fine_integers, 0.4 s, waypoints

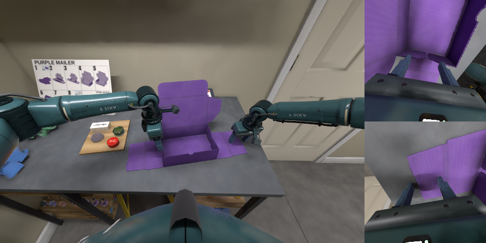R 532 -255 15, 17 8 -98, -18 98 5, 60. L 472 100 79, 3 -8 -100, -99 -17 -2, 70. Base. Head 1 43. Camera 110 1 521, 73 1 -68, 2 -100 0
53178,-25536,1544,-2591,29531,1014,6021,47152,9951,7924,23681,-20012,1084,7021,0,0,0,168,7495

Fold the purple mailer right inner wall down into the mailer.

53133,-24763,1446,-2606,29561,1078,6029,46607,10129,6061,23622,-20063,668,7217,-1,1,0,152,7467
